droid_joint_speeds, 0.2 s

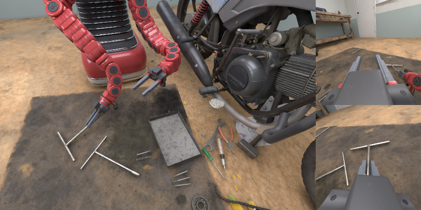R joints 30 19 -26 -10 84 27 -13, 590 -247 69, 40 -75 -53, -91 -27 -31, 13. L joints 5 9 9 18 97 -24 -79, 687 28 333, 50 -86 -9, -87 -50 0, 45. Torso joints 67. Camera 1141 -82 794, -59 26 -77, 35 93 4

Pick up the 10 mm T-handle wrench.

[-0.11, 0.00, 0.08, 0.03, 0.11, -0.06, -0.32, 1.00, 0.00, 0.00, 0.00, 0.00, 0.00, 0.00, 0.00, 0.44, 0.000]
